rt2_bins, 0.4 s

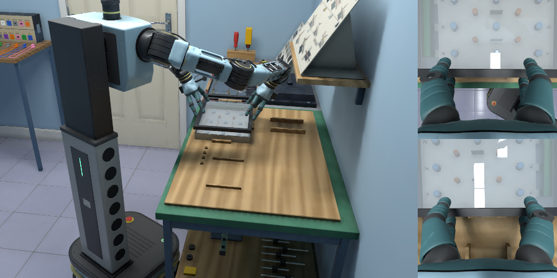R 493 -352 88, -25 43 -87, 87 50 0, 112, tips 19 -66 131, 19 67 131, -19 66 131, -19 -67 131. L 381 -159 86, 25 -43 -87, -87 -50 0, 112, tips 19 66 131, 19 -66 131, -19 -67 131, -19 66 131. Base. Camera -873 -1151 777, 70 53 -47, 61 -79 2

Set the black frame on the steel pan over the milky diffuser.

0 129 128 121 127 128 129 0 128 128 128 128 128 128 128 128 128 128 129 128 128 127 121 128 128 130 0 128 128 128 128 128 128 128 129 129 128 128 128 128 128 128
